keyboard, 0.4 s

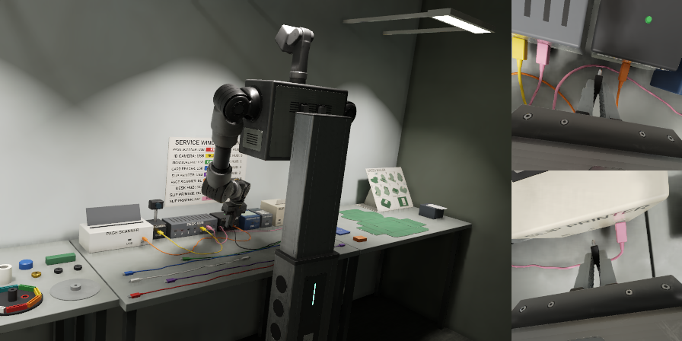R 256 624 2187, -19 95 24, 79 0 62, 11. L -67 623 1982, -19 95 23, 79 1 62, 11. Base. Camera 1436, 2 17 98, 99 -10 0

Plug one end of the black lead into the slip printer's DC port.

R> f4 w3 x11 L> d1 f4 w4 x11
